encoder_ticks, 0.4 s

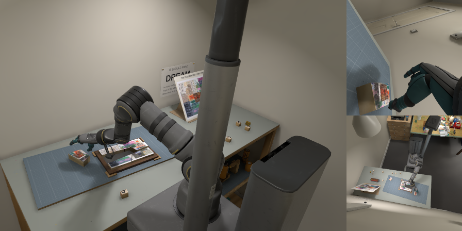R joints -25 55 -28 99 -40 -59 13, 626 130 87, 62 15 -77, 42 76 49, 44, tips 12 1 105, 13 78 106, 5 37 62. Torso joints 591. Base. Camera -280 466 738, 64 -62 -46, -67 -74 7
1761,2674,1727,3169,1597,1372,2195,44,12,1,105,13,78,106,5,37,62,591,0,0,2048

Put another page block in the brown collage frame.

1741,2643,1855,3267,2079,1407,2211,44,12,0,105,13,78,106,5,37,62,590,0,0,2048
